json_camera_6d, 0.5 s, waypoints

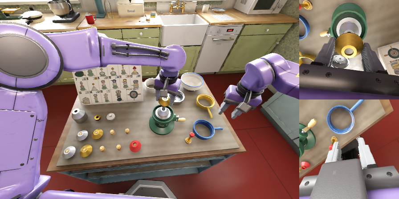R 324 55 490, 0 65 76, 91 31 -27, 40. L 70 2 540, 0 65 76, -89 -34 29, 57. Base. Camera 642, 0 -65 -76
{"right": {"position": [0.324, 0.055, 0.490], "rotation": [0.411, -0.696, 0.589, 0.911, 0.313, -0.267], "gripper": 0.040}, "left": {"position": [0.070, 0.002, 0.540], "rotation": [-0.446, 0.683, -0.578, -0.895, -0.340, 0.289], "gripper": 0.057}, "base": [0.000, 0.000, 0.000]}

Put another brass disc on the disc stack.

{"right": {"position": [0.323, 0.055, 0.489], "rotation": [0.411, -0.696, 0.589, 0.911, 0.313, -0.267], "gripper": 0.040}, "left": {"position": [0.071, 0.047, 0.594], "rotation": [-0.446, 0.683, -0.578, -0.895, -0.340, 0.289], "gripper": 0.047}, "base": [0.000, 0.000, 0.000]}
